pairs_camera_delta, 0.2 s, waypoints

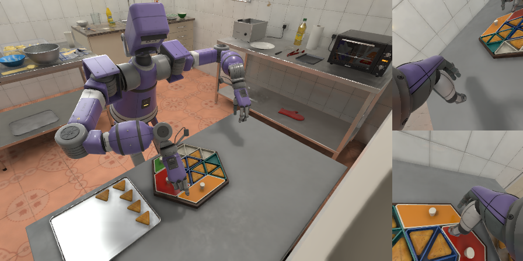R -40 206 790, 22 73 64, 22 61 -77, 38, tips 15 10 124, 15 84 125, 6 44 74, -10 40 66. L 215 -73 1059, -2 79 62, -35 -58 73, 50, tips 15 -15 125, 24 -79 126, 7 -79 125, -10 -40 66. Base. Camera 1602, 2 -79 -62

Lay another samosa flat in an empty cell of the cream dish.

R: position x=-43 y=+19 z=-25 rotation rx=-0.5 ry=-2.2 rz=+3.6 grip=-1 thumb thumb_x=+0 thumb_y=+0 thumb_z=+0 index index_x=+0 index_y=+0 index_z=+0 middle middle_x=+0 middle_y=+0 middle_z=-1 ring ring_x=+0 ring_y=+0 ring_z=-1 | L: position x=+0 y=+0 z=+0 grip=-1 thumb thumb_x=+0 thumb_y=+0 thumb_z=+0 index index_x=+0 index_y=+0 index_z=+0 middle middle_x=+0 middle_y=+0 middle_z=+0 ring ring_x=+0 ring_y=+0 ring_z=+0 | base forward=+0 left=+0 turn_left=+0.0
